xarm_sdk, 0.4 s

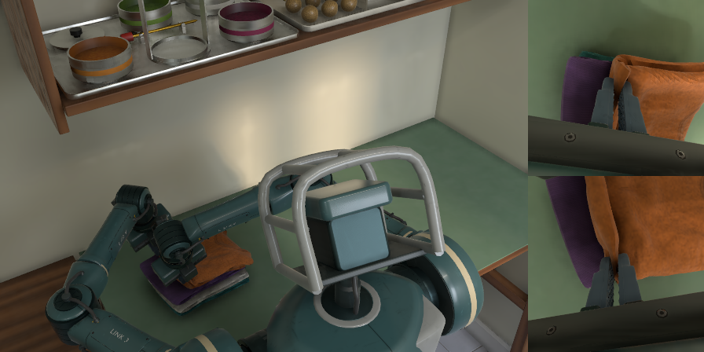R 480 111 101, 36 -17 -92, 12 -97 23, 8. L 602 127 98, 21 -21 -96, 11 -97 24, 7. Base. Camera -451 388 1075, 71 -38 -59, -50 -87 -4
right.set_servo_cartesian([480.3, 110.8, 100.6, 166.0, -19.1, 11.6])
right.set_gripper_position(59)
left.set_servo_cartesian([601.8, 127.1, 98.5, 166.2, -10.1, 9.1])
left.set_gripper_position(58)
base.move(0.0, 0.0, 0.0)

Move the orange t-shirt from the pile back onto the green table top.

right.set_servo_cartesian([481.6, 100.7, 134.9, 169.6, -19.6, 8.6])
right.set_gripper_position(58)
left.set_servo_cartesian([603.5, 112.7, 132.1, 169.9, -10.5, 6.6])
left.set_gripper_position(53)
base.move(0.0, -0.1, 0.0)
